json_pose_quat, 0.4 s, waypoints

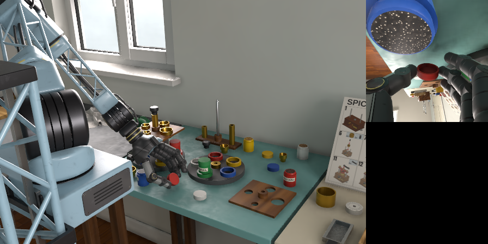R 519 65 40, 21 -60 -77, 98 14 16, 39, tips 0 -31 175, 30 41 178, 0 32 179, -30 41 178. Camera -401 -733 713, 73 58 -36, 61 -79 -5
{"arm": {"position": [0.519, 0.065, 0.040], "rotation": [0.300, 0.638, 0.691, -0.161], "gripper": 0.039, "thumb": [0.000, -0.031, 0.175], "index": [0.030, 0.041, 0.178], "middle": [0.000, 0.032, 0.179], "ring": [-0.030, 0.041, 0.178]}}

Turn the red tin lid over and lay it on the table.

{"arm": {"position": [0.519, 0.066, 0.035], "gripper": 0.024, "thumb": [0.000, -0.029, 0.175], "middle": [0.000, 0.027, 0.178], "ring": [-0.030, 0.042, 0.178]}}
